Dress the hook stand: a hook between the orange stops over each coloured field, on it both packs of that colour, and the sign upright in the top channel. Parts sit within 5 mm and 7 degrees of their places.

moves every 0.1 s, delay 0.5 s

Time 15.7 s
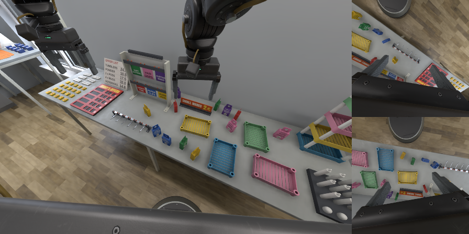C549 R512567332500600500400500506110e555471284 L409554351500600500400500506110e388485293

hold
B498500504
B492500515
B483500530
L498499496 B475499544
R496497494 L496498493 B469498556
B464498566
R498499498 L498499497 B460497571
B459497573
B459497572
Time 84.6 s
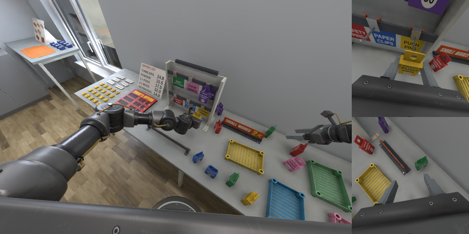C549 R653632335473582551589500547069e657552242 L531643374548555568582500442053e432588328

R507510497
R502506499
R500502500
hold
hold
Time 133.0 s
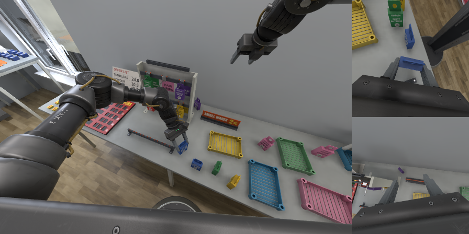C549 R568557382503582557600500494066e604492295 L506644325537582457424500435053e426560335

L479501535500465500500
L479501534500466500500
L478501536501465500500
L479501534501466500500
L478501534501466500500
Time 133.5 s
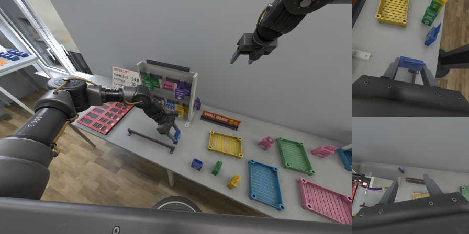C549 R568557382504582557600500494066e604492294 L498642340554582482469500405053e406563331

L477501534500466500500
L477501534500466500500
L476501534500466500500
L476501535501466500500
L480501538501467500500
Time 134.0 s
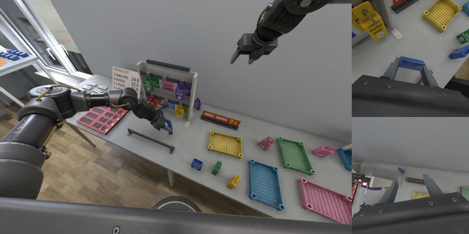C549 R568557382504582557600500494066e604492294 L487643358555582516527500404053e394567326

L486500540500471500500
L495500535500481500500
L501500526500490501500e519497508
L503500515e514496506
L502499508
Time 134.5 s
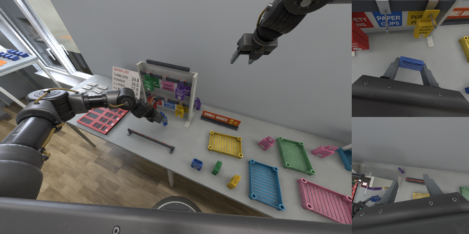C549 R568557382504582557600500494066e604492295 L476643375537582543576500435053e393569325

L501500503
L501499501
hold
hold
L503500505501499499500
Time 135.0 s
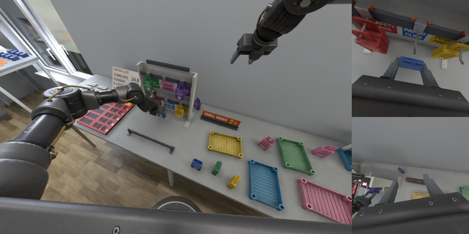C549 R568557382504582557600500494066e604492294 L473644389523582552592500460053e402569328

L505500509
L506501512
L506503513
L507504515
L507503516
L508502517
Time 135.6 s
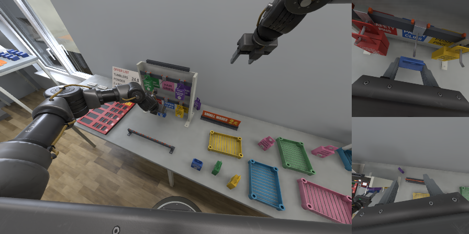C549 R568557382504582557600500494066e604492294 L473643391523582553592500460053e403569329

L507502517
L505502512
L503502507
hold
L500500501
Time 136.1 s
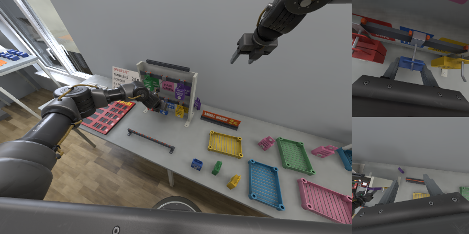C549 R568557382504582557600500494066e604492294 L477645398523582553592500460053e409570331

hold
hold
hold
L500500499500500500513
hold
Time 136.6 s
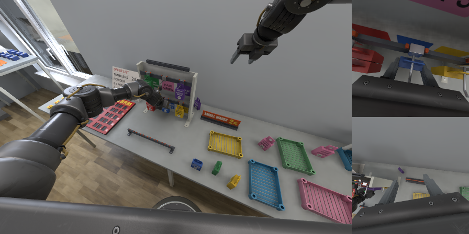C549 R568557382504582557600500494066e604492294 L479646403523582553592500460053e414570332

hold
hold
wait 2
L498499495
L494498487
L491496474500501500500
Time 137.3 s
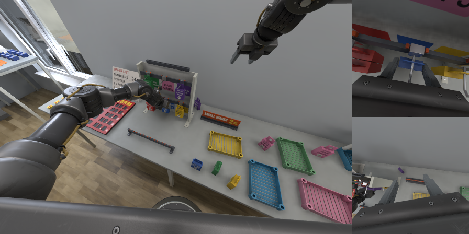C549 R568557382504582557600500494066e604492295 L479646403523582553592500460066e414570332

L490495459500503500500
L499494451500509500500
L515495450500516500500
L532496453500522500503
L542497453500526500500
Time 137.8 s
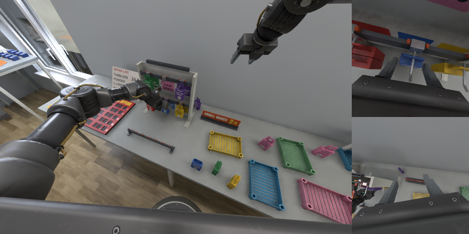C549 R568557382503582557600500494066e604492294 L477645400523582553592500460066e412570331

L545497453499528500500e510496504
L544497454499528500500
L543497454500527500500
L543497453500527500500
L543497453500528500500
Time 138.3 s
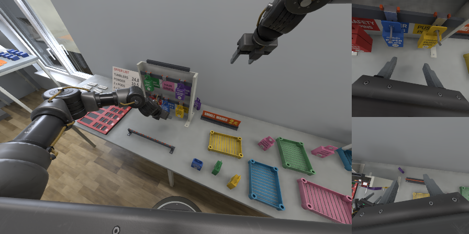C549 R568557382504582557600500494066e604492295 L484643378535581547580500440069e401570328

L543496454500528500500
L543496452500528500500
L542496452499527500500
L540497453499527501500
L541497453500527501500
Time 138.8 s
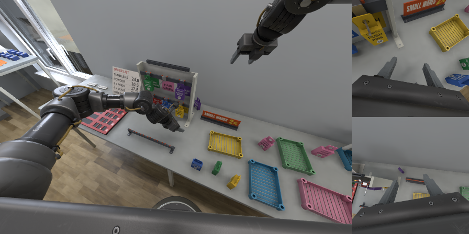C549 R568557382504582557600500494066e604492295 L505642354552582526545501410069e408569330

L540497453500527500500
L540497453500527500500
L538498454500527500500
L536500457500525500500
L530504464500521500500
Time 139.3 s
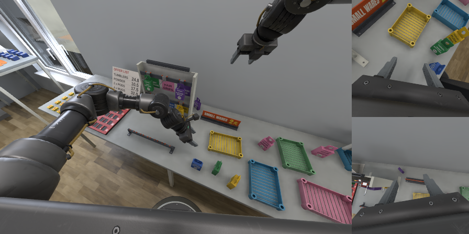C549 R568557382504582557600500494066e604492295 L526640331557582499499500400069e424569333

L521508476500514500500
L511510487500508500500
L504508495
L500504498
L499502500500500500500
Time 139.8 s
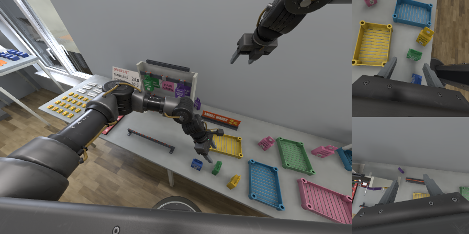C549 R568557382504582557600500494066e604492295 L545639309551582475455501411069e447567333

hold
hold
hold
hold
L502508499
